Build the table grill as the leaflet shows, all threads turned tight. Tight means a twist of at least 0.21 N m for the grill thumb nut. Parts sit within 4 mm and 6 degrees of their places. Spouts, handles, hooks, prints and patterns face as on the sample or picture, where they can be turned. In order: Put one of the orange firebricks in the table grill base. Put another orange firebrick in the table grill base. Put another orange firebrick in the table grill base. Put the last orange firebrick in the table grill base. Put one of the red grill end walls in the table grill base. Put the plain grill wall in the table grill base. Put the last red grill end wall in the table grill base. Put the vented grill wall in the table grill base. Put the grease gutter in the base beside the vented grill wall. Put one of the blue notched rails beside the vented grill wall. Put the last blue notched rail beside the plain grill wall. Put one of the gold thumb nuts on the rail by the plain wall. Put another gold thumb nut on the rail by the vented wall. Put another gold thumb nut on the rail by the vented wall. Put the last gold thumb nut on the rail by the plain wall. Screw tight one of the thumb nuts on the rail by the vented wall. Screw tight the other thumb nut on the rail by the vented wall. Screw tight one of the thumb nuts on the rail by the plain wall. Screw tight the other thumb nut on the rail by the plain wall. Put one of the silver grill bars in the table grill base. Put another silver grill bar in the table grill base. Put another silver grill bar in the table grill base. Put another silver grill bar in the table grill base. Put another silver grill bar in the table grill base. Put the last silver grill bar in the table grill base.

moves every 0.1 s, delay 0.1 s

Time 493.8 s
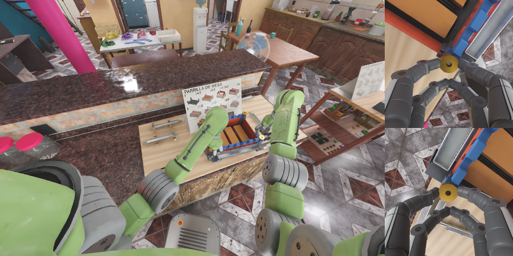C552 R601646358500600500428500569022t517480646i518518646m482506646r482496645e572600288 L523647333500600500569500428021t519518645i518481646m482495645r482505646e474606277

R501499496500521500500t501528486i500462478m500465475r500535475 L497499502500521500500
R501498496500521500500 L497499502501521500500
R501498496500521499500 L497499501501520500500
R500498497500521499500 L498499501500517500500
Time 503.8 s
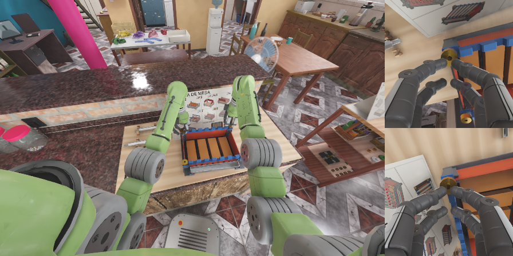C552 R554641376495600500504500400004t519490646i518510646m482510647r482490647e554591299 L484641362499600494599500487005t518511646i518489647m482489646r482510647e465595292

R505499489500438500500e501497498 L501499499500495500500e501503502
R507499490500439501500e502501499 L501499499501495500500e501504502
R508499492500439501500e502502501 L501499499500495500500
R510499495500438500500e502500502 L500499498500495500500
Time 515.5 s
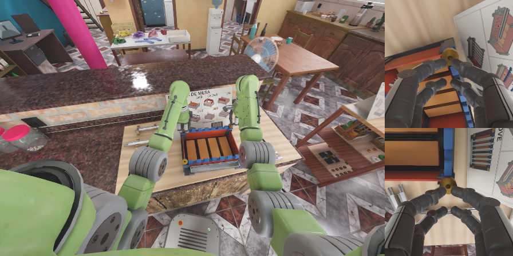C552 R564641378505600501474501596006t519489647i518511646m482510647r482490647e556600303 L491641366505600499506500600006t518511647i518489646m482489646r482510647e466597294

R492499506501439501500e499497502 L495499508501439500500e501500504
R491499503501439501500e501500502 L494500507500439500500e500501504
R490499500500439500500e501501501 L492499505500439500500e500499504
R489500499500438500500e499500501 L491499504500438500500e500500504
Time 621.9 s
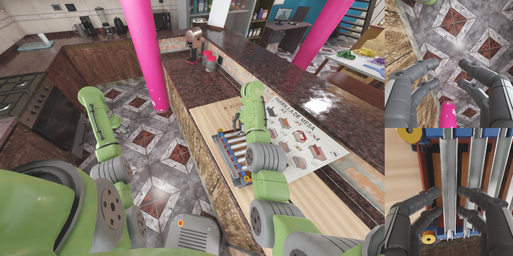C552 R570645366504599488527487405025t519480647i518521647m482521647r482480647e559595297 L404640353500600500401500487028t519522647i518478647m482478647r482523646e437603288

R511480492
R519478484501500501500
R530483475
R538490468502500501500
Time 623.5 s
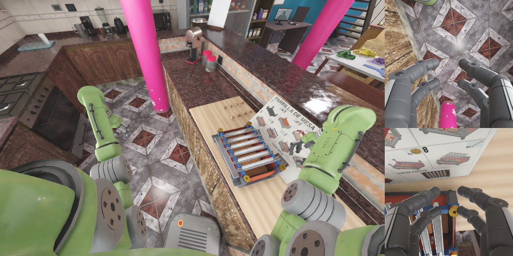C552 R627636319500600500527500404026t519480647i518521647m482521647r482480647e576594265 L404639353500600500401500487028t519522647i518478647m482478647r482523646e437603288

R516508484
R507505493
R502503498
hold
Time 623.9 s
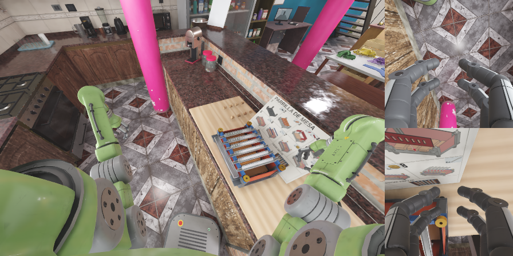C552 R633639314500600500527500404026t519480647i518521647m482521647r482480647e579596262 L404639353500600500401500487028t519522647i518478647m482478647r482523646e436603288

hold
Re501511502
hold
Re501508501
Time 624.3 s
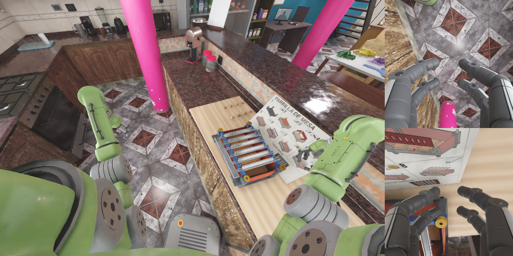C552 R633639313500600500527500404026t519480647i518521647m482521647r482480647e579597262 L404639353500600500401500487028t519522647i518478647m482478647r482523646e437603288

hold
hold
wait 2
R499499499
R498499499
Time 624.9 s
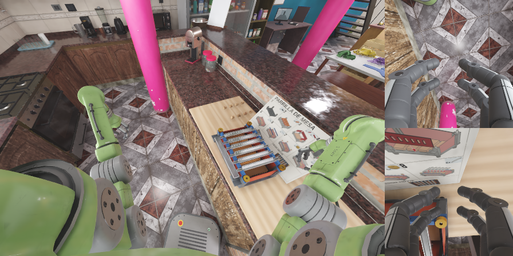C552 R633639314500600500527500404026t519480647i518521647m482521647r482480647e579599262 L404639353500600500401500487028t519522647i518478647m482478647r482523646e437603288

hold
hold
hold
hold
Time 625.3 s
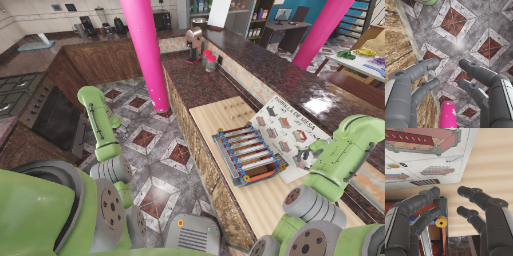C552 R632639314500600500527500404026t519480647i518521647m482521647r482480647e579599262 L404639353500600500401500487028t519522647i518478647m482478647r482523646e437603288

hold
hold
hold
hold
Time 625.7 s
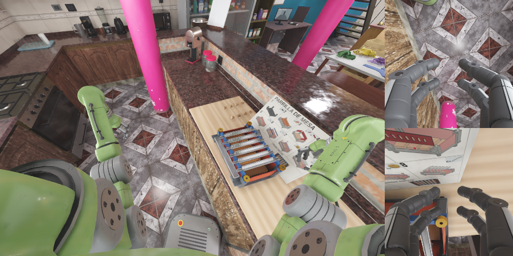C552 R632639314500600500527500404026t519480647i518521647m482521647r482480647e579599262 L404639353500600500401500487028t519522647i518478647m482478647r482523646e437603288

hold
hold
hold
hold
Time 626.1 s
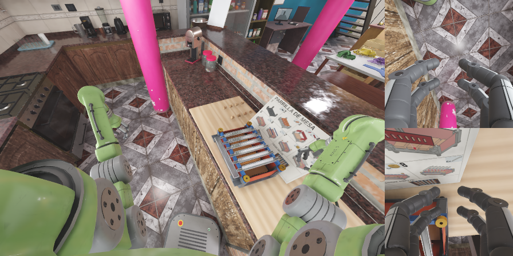C552 R632639314500600500527500404026t519480647i518521647m482521647r482480647e579599262 L404639353500600500401500487028t519522647i518478647m482478647r482523646e437603288

done
